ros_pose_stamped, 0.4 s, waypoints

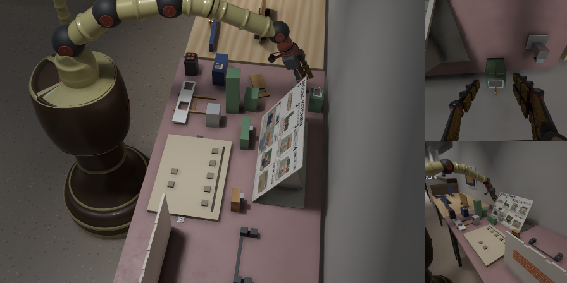R 967 -45 141, 48 -10 -87, 21 98 0, 73. Base. Camera 596 -1389 1511, -1 61 -79, 100 -1 -2
pose: {position: {x: 0.9668, y: -0.0455, z: 0.1406}, orientation: {x: 0.102, y: 0.962, z: -0.026, w: 0.251}}
gripper: {position: 0.0728}
base: {forward: 0.0000, left: 0.0000, turn_left: 0.000}

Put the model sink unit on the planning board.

pose: {position: {x: 1.0104, y: -0.0557, z: 0.0780}, orientation: {x: 0.112, y: 0.937, z: -0.035, w: 0.329}}
gripper: {position: 0.0802}
base: {forward: 0.0001, left: 0.0000, turn_left: 0.000}
